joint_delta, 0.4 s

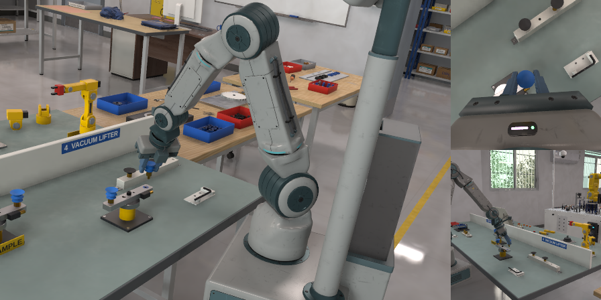R joints -40 19 -55 135 4 9 30, 475 -129 133, 36 -33 -87, -69 -72 -1, 32. Torso joints 505. Camera -64 1099 717, 24 -91 -35, -94 -30 14

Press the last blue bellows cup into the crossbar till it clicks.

R475512499512491487535468
